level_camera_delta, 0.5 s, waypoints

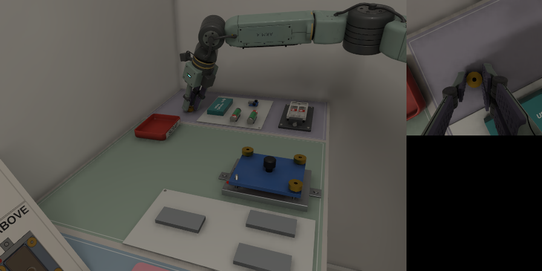R -51 357 903, -29 91 30, 73 0 69, 23. Camera 1204, -1 46 89, 100 3 0

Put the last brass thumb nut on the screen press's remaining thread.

R505430483500500500490
